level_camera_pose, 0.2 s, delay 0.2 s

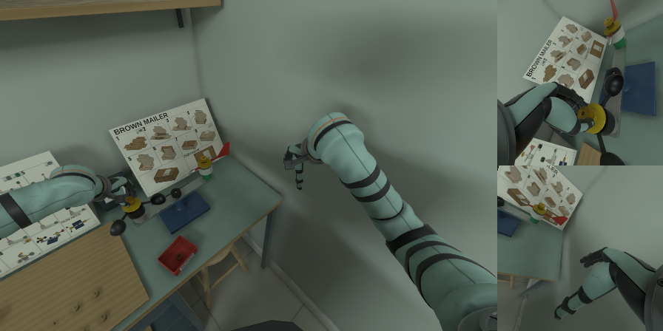R 124 383 384, 0 100 -1, -18 1 98, 81, tips 13 -10 103, 18 89 104, 3 90 105. L -364 501 377, 0 100 0, 8 0 -100, 19, tips 15 -23 104, 20 -56 105, 5 -54 105. Base. Camera 685, 1 68 73, 100 -1 0
R531596346500600499482501598081t500500500i500500500m500500500 L409625344500600500508500400019t500500500i500500500m500500500 B500500500

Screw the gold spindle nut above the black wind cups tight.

L409625344498600500510500400025t500504500i500497500m500497501
